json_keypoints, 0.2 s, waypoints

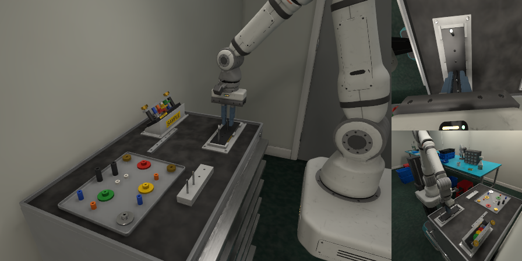R 449 -103 51, 0 0 -100, 100 -3 0, 15. Base. Camera 207 726 457, 36 -81 -46, -92 -40 -2
{"arm": {"points": [448.5, -102.9, 171.0, 431.3, -102.3, 50.9, 466.6, -103.4, 51.0]}, "base": [0.0, 0.0, 0.000]}

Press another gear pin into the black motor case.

{"arm": {"points": [449.1, -102.8, 175.0, 431.3, -102.3, 55.0, 466.6, -103.4, 54.9]}, "base": [0.6, 0.0, 0.000]}
